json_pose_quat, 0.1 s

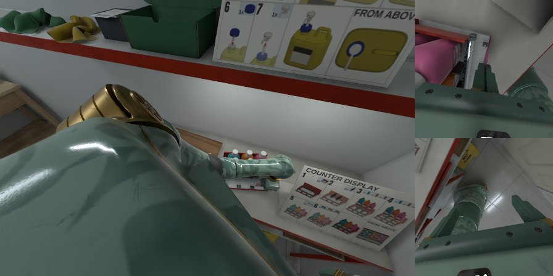R 327 -250 187, 0 0 -100, 0 -100 0, 110. L 431 122 96, 1 4 -100, -61 -79 -3, 2. Base. Head 57 51. Camera 55 63 791, 34 52 -78, 84 -55 0
{"right": {"position": [0.327, -0.250, 0.187], "rotation": [0.000, 1.000, 0.000, -0.001], "gripper": 0.110}, "left": {"position": [0.431, 0.122, 0.096], "rotation": [0.019, -0.946, 0.324, 0.003], "gripper": 0.002}, "base": [0.000, 0.000, 0.000], "head": [0.993, 0.899]}

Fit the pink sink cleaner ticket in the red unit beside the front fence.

{"right": {"position": [0.326, -0.249, 0.187]}, "left": {"position": [0.433, 0.119, 0.083], "rotation": [0.017, -0.947, 0.322, -0.001], "gripper": 0.000}, "head": [0.992, 0.898]}
